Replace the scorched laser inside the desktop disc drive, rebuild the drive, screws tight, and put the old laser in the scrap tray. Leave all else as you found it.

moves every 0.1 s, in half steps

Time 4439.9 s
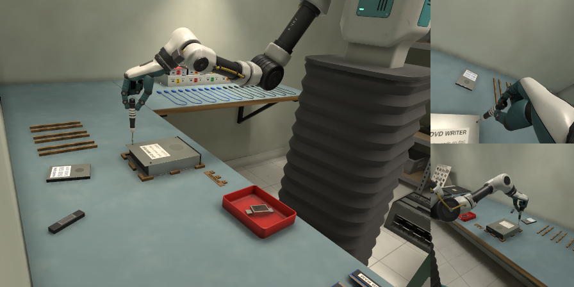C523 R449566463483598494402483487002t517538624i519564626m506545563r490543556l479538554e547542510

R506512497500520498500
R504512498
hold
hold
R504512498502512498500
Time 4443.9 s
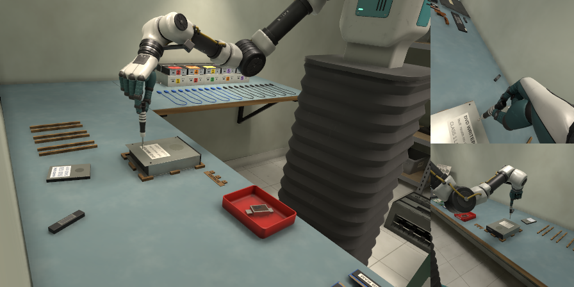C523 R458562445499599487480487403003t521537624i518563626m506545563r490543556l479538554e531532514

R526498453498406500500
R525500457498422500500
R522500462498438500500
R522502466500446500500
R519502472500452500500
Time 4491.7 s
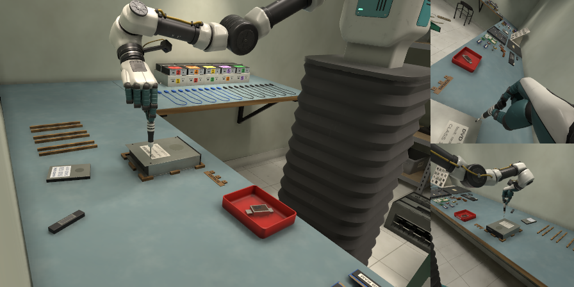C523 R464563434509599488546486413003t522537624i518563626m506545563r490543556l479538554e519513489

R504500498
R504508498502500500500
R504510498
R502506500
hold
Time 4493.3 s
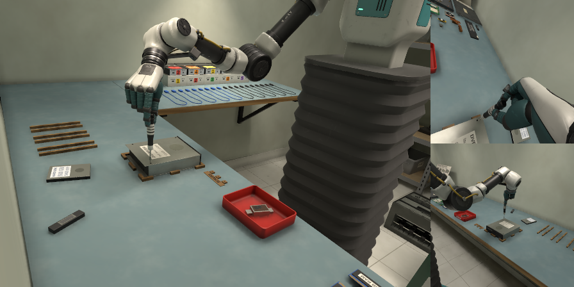C523 R465565435499599486474487404002t522537624i518563626m506545563r490543556l479538554e537536504

R510500503500592500500
R508500501500592500500
R508500499500590502500
R510500497500590502500
R510500497502592500500
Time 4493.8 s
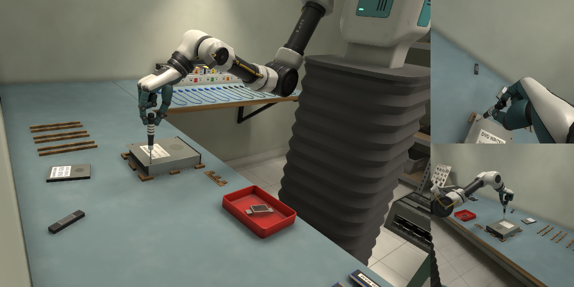C523 R467565436489599490412486454002t522537624i518563626m506545563r490543556l479538554e557544493

R509500495502594500500
R509500493502600500500
R507500493502606500500
R507500491502604500500
R505500491502600500500
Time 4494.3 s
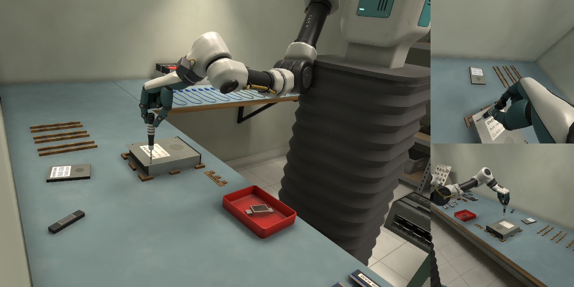C523 R468566435486599502409487540002t522537624i518563626m506545563r490543556l479538554e559536473

R503500492502586500500
R503500494502570500500
R502500496502562498500
R504498496500558498500
R504494500500538498500
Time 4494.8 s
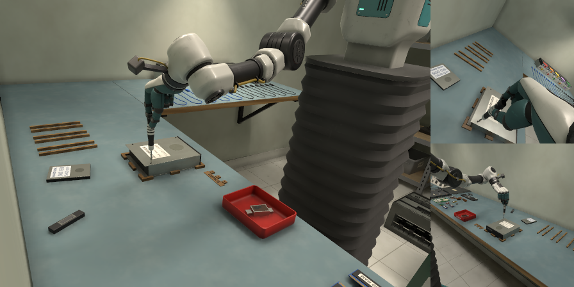C523 R468566433491599510452487587002t522537624i518563626m506545563r490543556l479538554e545517459

R504492500502512500500
R502490502500482500500
R504490502500458500500
R505490507500444500500
R505490507500440500500
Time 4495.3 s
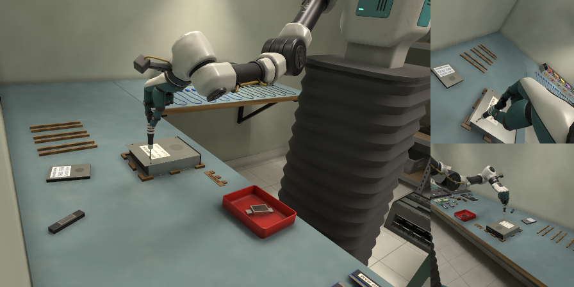C523 R468564434489599509436487576003t522537624i518563626m506545563r490543556l479538554e550524463

R501492506500428500500
R499494506500412502500
R499496508500398502500
R497494508500392502500
R495494506500392502500
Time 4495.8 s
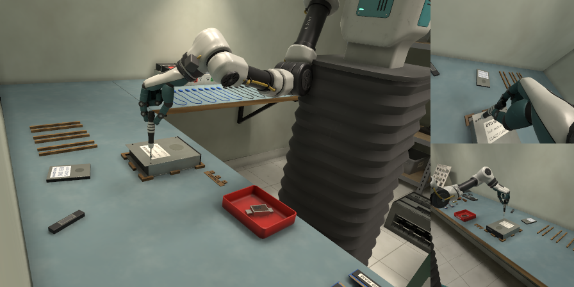C523 R468564435487599498401487506003t522537624i518563626m506545563r490543556l479538554e562540480

R496492504500400502500
R496494502500406500500
R494494499500408500500
R494494497500408500500
R494494497498408498500
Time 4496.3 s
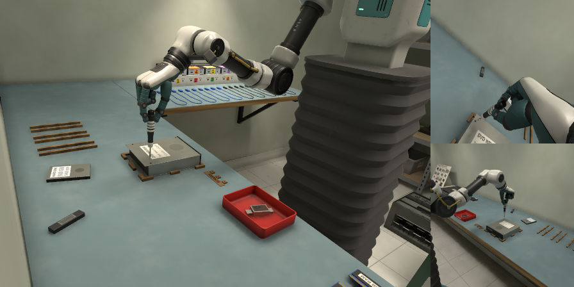C523 R466563435491599489431486429003t522537624i518563626m506545563r490543556l479538554e550542499

R496496498500406498500
R494494497498406498500
R496492498498434498500
R500490498498470498500
hold
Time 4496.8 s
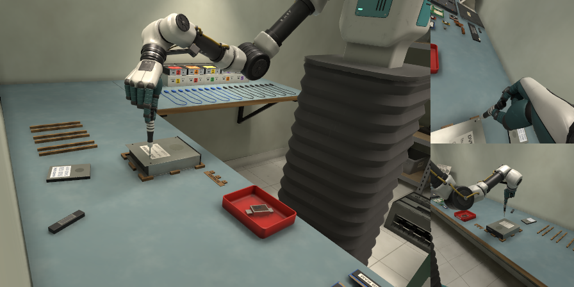C523 R465563435500599486487486402003t522537624i518563626m506545563r490543556l479538554e533533504

hold
R504504502
R504514500
R504514500
R504506498
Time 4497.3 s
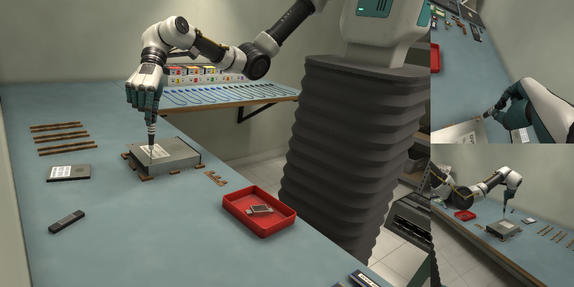C523 R465565435501599486487486402003t522537624i518563626m506545563r490543556l479538554e533533504

hold
hold
R502500500
hold
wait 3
R504494500
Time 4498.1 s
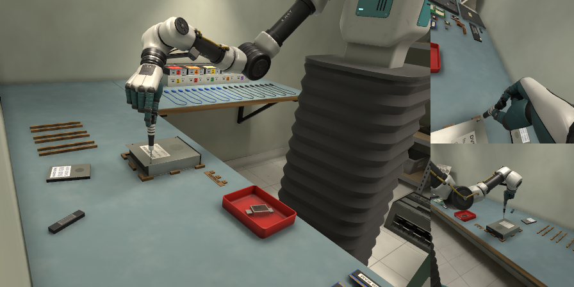C523 R465566435501599486487486402002t522537624i518563626m506545563r490543556l479538554e533533504

R504490500
R502490500
hold
R502498498500498500500
R502502498
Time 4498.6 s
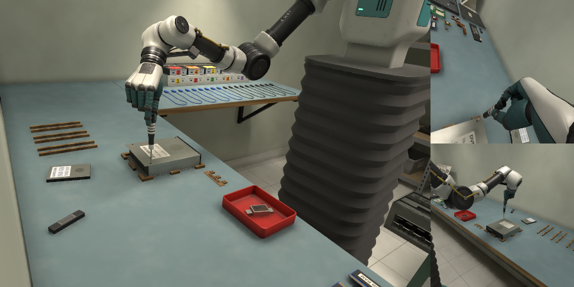C523 R465565435501599486488486402003t522537624i518563626m506545563r490543556l479538554e533533504

R502502498
hold
hold
R504494500
R504492500
R502492500
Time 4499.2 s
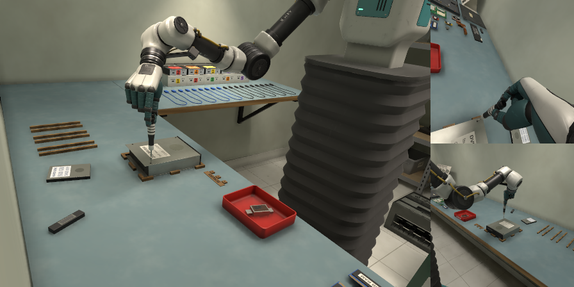C523 R465565434501599486488486402003t522537624i518563626m506545563r490543556l479538554e533533504

hold
R502498500
R502502500
hold
hold
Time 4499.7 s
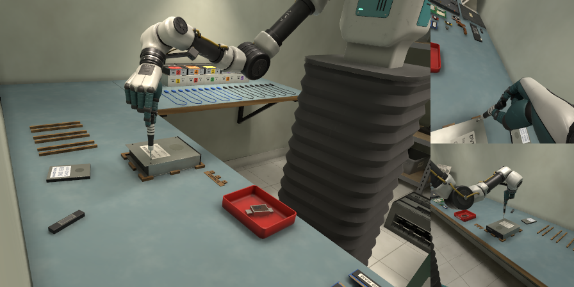C523 R465565435501599486488486402003t522537624i518563626m506545563r490543556l479538554e533533504

hold
R504494500
R504492500
R502492500
hold
R502498500
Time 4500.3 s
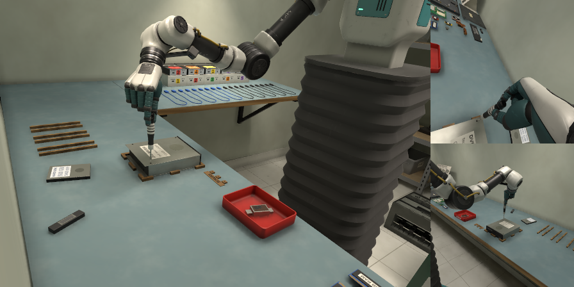C523 R465565435501599486488486402003t522537624i518563626m506545563r490543556l479538554e533533504

R504502500
hold
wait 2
R502502500
R502504500
hold
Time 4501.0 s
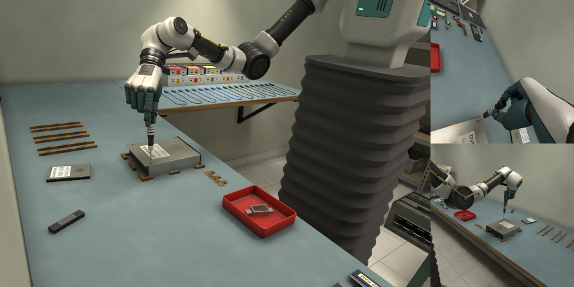C523 R465566435501599486488486402002t522537624i518563626m506545563r490543556l479538554e533533504

hold
hold
R504504500502514500500
R506504503502530500500
R508504503500536500500
R508504501500534500500
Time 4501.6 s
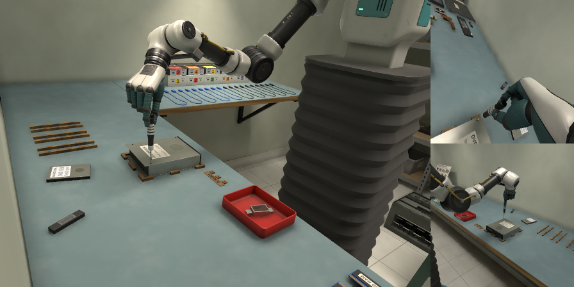C523 R465566435499599486472486405002t522537624i518563626m506545563r490543556l479538554e537536505

R506504501500536500500
R504504500502534500500
R504504500502522500500
hold
hold
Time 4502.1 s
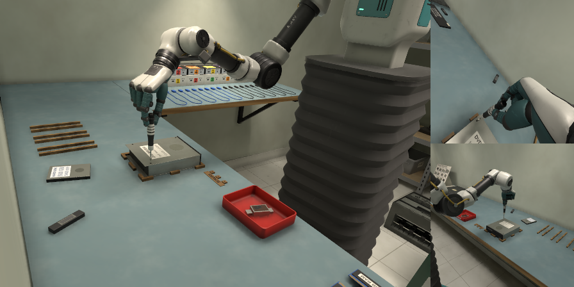C523 R465566435495599486452486414002t522537624i518563626m506545563r490543556l479538554e543540504

hold
hold
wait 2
R504496500
R504492500500496500500
R502494498500478502500
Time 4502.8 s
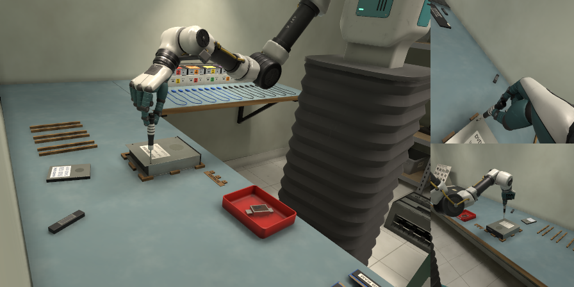C523 R465565435496599486453486413003t522537624i518563626m506545563r490543556l479538554e543540504

R502496496502458502500
R500498498502454502500
R500496498500460502500
R502494500500478500500
R502494498500492500500
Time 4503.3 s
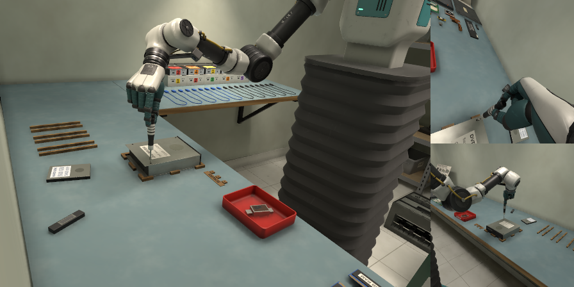C523 R465565435499599486483486402003t522537624i518563626m506545563r490543556l479538554e535535505

R504496498
hold
R504496500
R504488500
R504480500
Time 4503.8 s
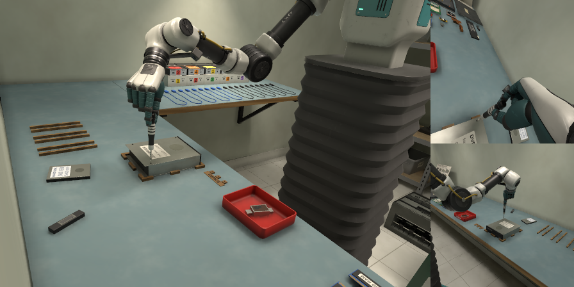C523 R465565435499599486484486402003t522537624i518563626m506545563r490543556l479538554e535535505

R504482500
hold
hold
hold
R502504500
R502512500
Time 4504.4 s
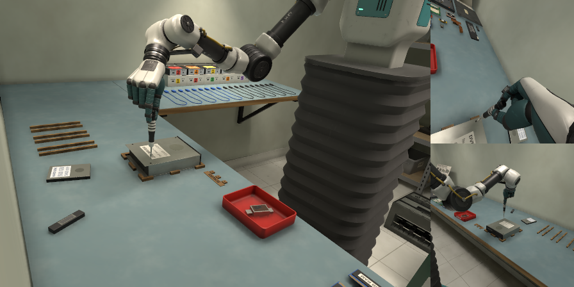C523 R465563435498599486484486402003t522537624i518563626m506545563r490543556l479538554e535534505

R504512498
R504506498
hold
R504500500
hold
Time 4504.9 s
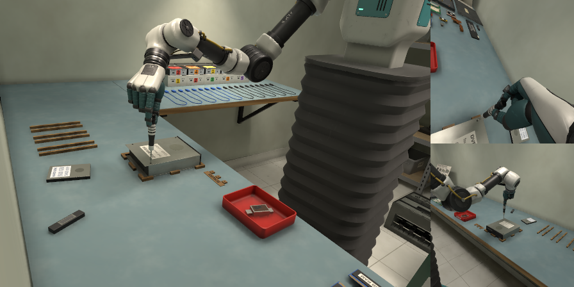C523 R466566435498599486484486402002t522537624i518563626m506545563r490543556l479538554e535535505

hold
R502498500500514500500
R504498500500528500500
R506498501500536500500
R506498501500534500500
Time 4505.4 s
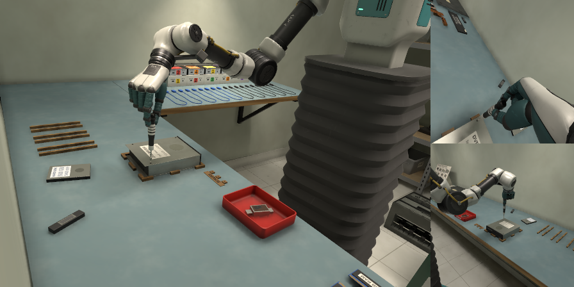C523 R466565435496599486465486407002t522537624i518563626m506545563r490543556l479538554e539538505

R504498500500522500500
hold
R502498500
hold
R504498500502502500500
R504498498502514500500
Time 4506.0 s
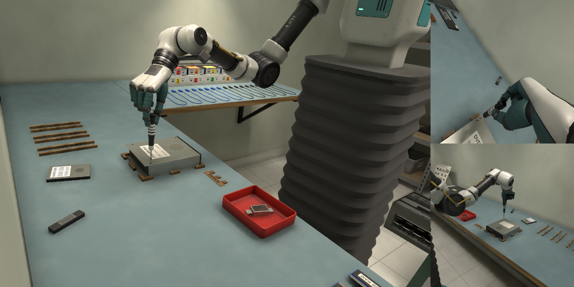C523 R466565435495599487458486410002t522537624i518563626m506545563r490543556l479538554e542539504

R504500498500528500500
R506500499500536500500
R506498501500534500500
R504498500500522502500
hold
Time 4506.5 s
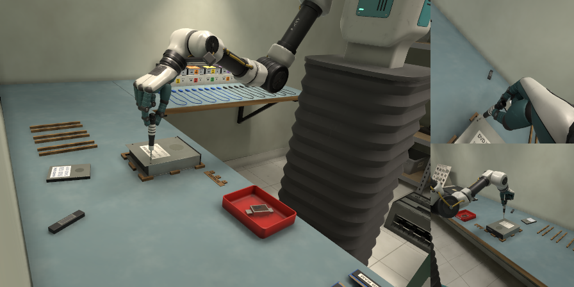C523 R466565435492599488437486423002t522537624i518563626m506545563r490543556l479538554e549542501

hold
hold
R504500498502512500500
R504502498502526500500
R506502499500534500500
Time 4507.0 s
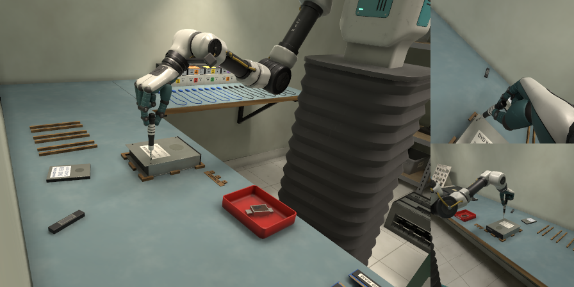C523 R466566435491599490431486429002t522537624i518563626m506545563r490543556l479538554e551543499

R506502499500532500500
R504502498500520500500
hold
hold
hold
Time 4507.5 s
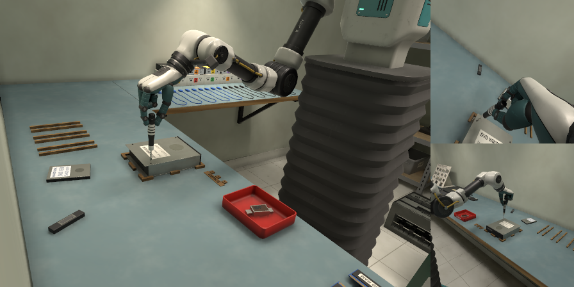C523 R467566435489599491421486441002t522537624i518563626m506545563r490543556l479538554e555544496

R502506500
R504508498500502498500
R504510498
hold
hold
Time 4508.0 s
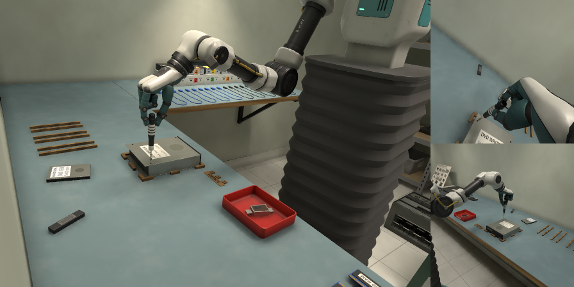C523 R467566435489599490420486441002t522537624i518563626m506545563r490543556l479538554e555544496

R502508500502514500500
R504508498502528500500
R506508497502534498500
R506508497502536498500
R504508498500536498500
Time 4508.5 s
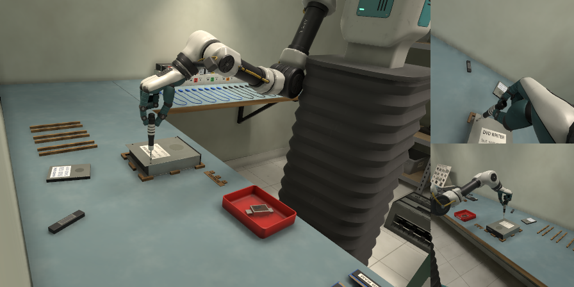C523 R467566435487599494408486463002t520537624i518563626m506545563r490543556l479538554e559543490

R504508498500534500500
R504508498502522500500
R504508498
hold
hold
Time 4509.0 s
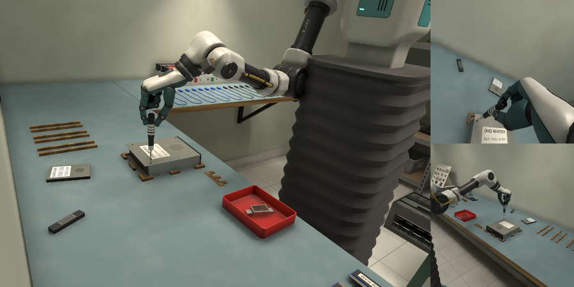C523 R467566435486599495404485475002t519537624i518563626m506545563r490543556l479538554e561543486

R504510498500518498500
R504512498500534498500
R506512497502540498500
R506512497502542498500
R504512496500542498500
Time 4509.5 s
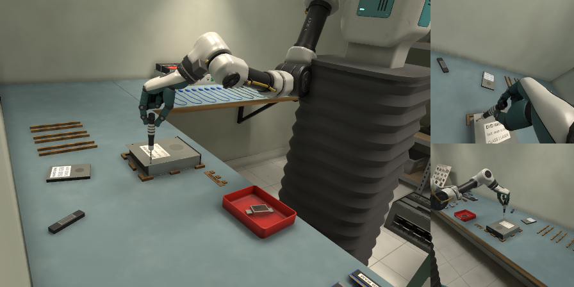C523 R468566435485599499401485505002t517537624i519563626m506545563r490543556l479538554e562541480

R504512496500540498500
R504510498502526498500
hold
hold
hold
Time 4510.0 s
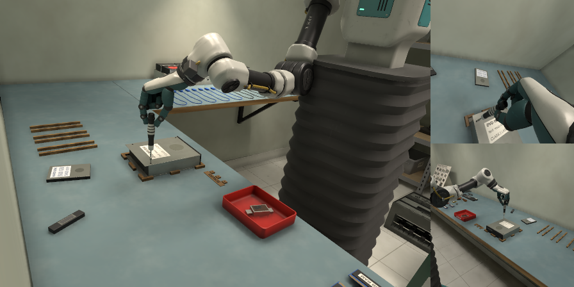C523 R468566435485599501403485519002t517537624i519563626m506545563r490543556l479538554e561539477

R504512498500514498500
R504512496500528498500
R505512494500532498500
R504512496500532498500
R504512498500534496500
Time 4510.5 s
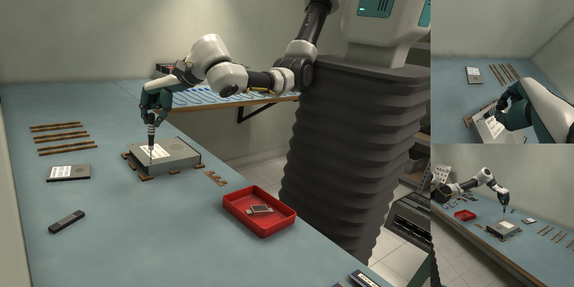C523 R468566434486599504410486541002t515537624i519563626m506545563r490543556l479538554e559535472

R504512498502532496500
R504510498502520498500
hold
hold
R504510502500480498500
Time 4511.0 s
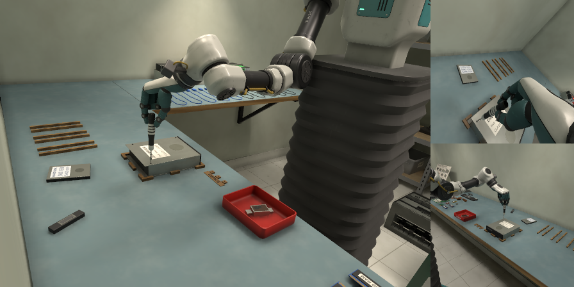C523 R468566434487599506415486550002t514537624i519563626m506545563r490543556l479538554e557532469

R504508502500458498500
R504506504500452498500
R504502504502456498500
R502494502502470498500
R502488498500484500500
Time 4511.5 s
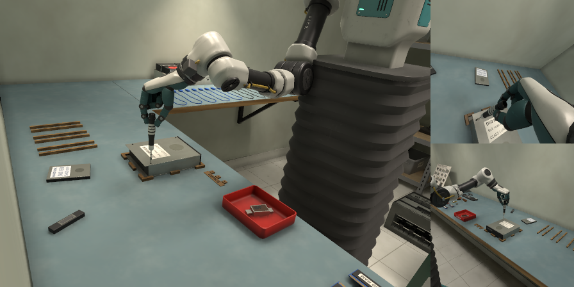C523 R468565435487599502403487518003t520537624i518563626m506545563r490543556l479538554e561538476

R502480498500492500500
R502476498
hold
R504492500
hold
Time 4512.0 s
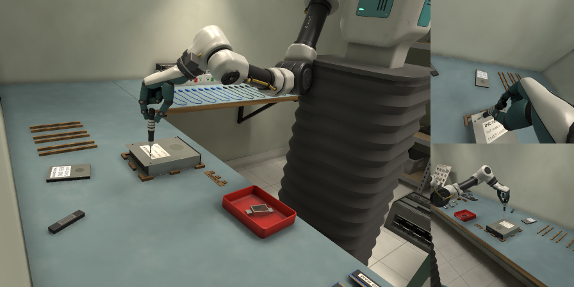C523 R468562435487599502402487516003t521537624i518563626m506545563r490543556l479538554e561538476

hold
R500488498498462498500
R503482492498424498500
R510482481500406500500
R520490468500404500500
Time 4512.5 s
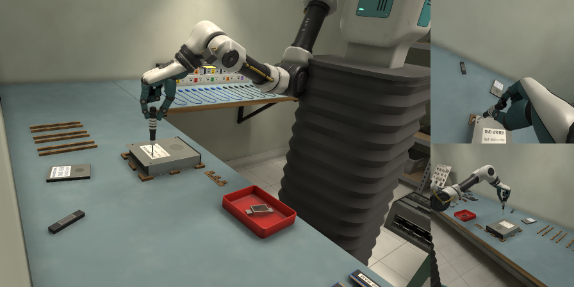C523 R469560432489599495407488465003t521537624i518563626m506545563r490543556l479538554e560541483

R525494461500406500500
R525496457500404500500
R525498457498404500500
R525500457498404500500
R525510457498404500500
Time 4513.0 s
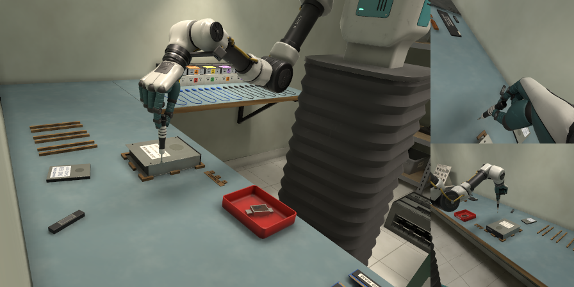C523 R475561420496599489466488407003t521537624i518563626m506545563r490543556l479538554e549539490

R525520455498404500500
R525524457500410498500
R523524458500418498500
R529524477493430509500
R540528507483444526500
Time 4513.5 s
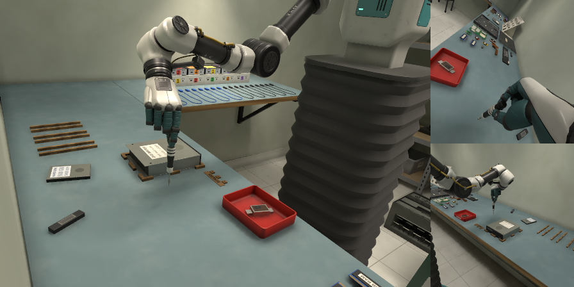C523 R482569411501599486538486409003t521537624i518563626m506545563r490543556l479538554e536527481

R545532531476452537500
R544532541473456541500
R536532540473456541500
R532532538473456539500
R524532537474458537500
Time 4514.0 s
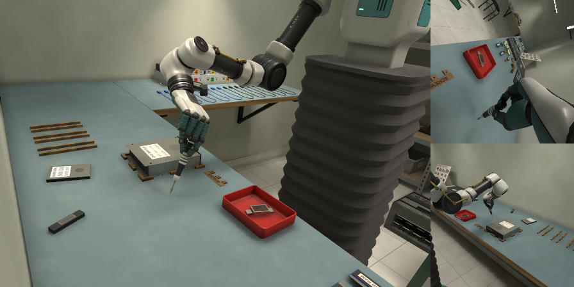C523 R490577421477587457576489436003t521537624i518563626m506545563r490543556l479538554e546540497

R522532537476460537500
R516528534478462534500
R513524530480466530500
R506516521486478520500
R503506508
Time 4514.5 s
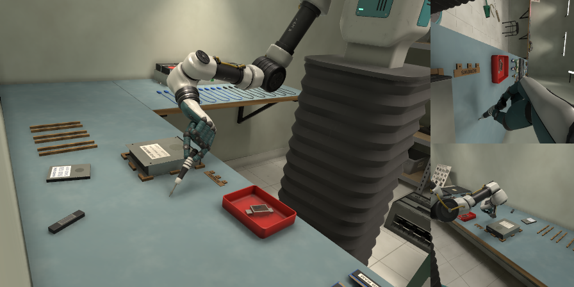C523 R493583427471572437591501459003t521537624i518563626m506545563r490543556l479538554e548543509

hold
hold
hold
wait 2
R500498498
hold
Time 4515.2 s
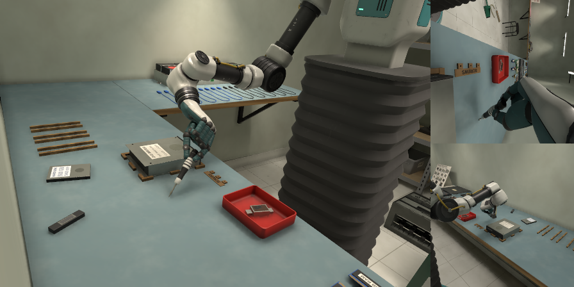C523 R493584427471572437591501459003t521537624i518563626m506545563r490543556l479538554e548543509

hold
hold
R510500501508506499500
R518504502515514496500
R522506503519518490500
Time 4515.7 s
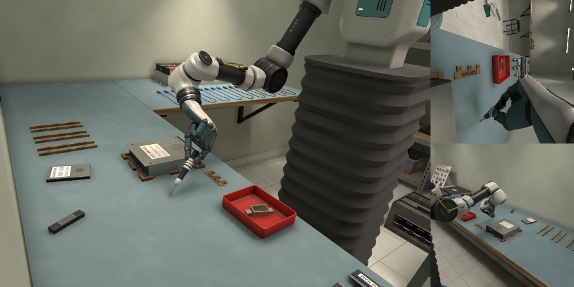C523 R494585427470575442589502455003t521537624i518563626m506545563r490543556l479538554e551544508

R522506501520518486500
R522508499522518484500
R522516499522518482500
R521518496522518482500
R521516496520518482500
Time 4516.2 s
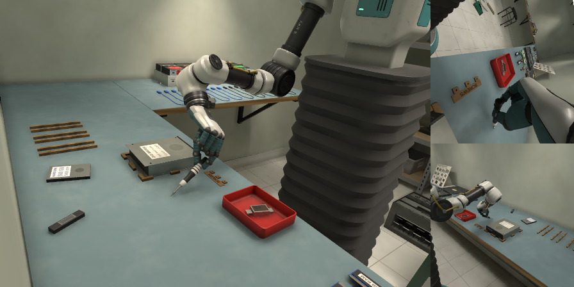C523 R499589428474589462581499441003t521537624i518563626m506545563r490543556l479538554e555545502

R513508495513512489500
hold
hold
hold
hold
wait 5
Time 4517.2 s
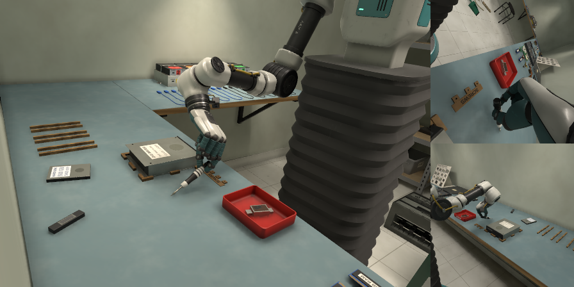C523 R501591428476592469578499437003t521537624i518563626m506545563r490543556l479538554e556545500

hold
hold
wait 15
R511506495507508491500
R517516492516516482500
R518522488519518478500
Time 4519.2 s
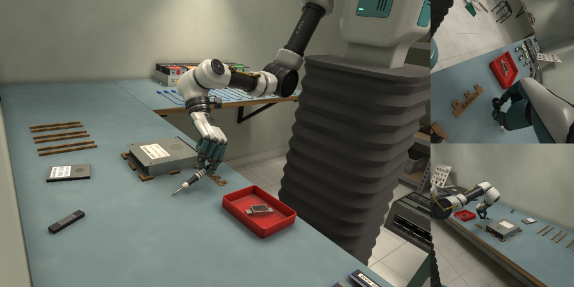C523 R503593427481595475574497433003t521537624i518563626m506545563r490543556l479538554e557545497

R516520488519518478500
R514520487517518478500
R512518487514518482500
R509516489512516483500
R509514489510512483500
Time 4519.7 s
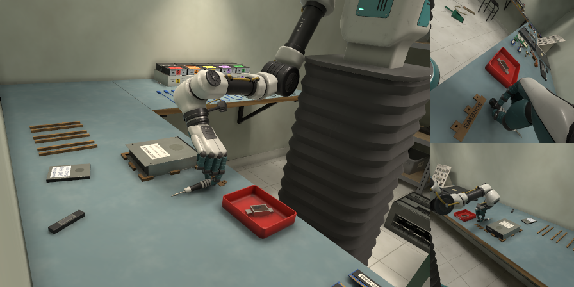C523 R506599425496599491562495421003t521537624i518563626m506545563r490543556l479538554e555542490

R507512489508510485500
R505510491507510489500
R505504494
R504500498502502498500
hold
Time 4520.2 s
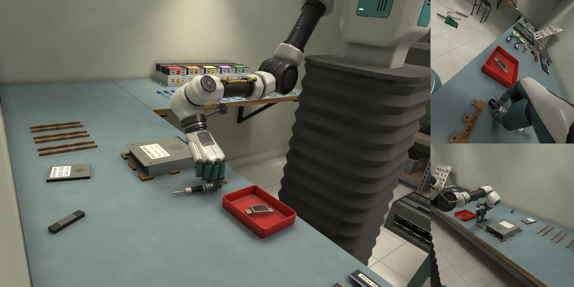C523 R507601423504600496556494417003t522537624i518562626m506545563r490543556l479538554e552540487

hold
Rt500511496i501488496
Rt500499500i500499500
Rt500498500i500502500
Rt500496500i500504500
Rt498489500i500510500m500499503r500499502l500500501
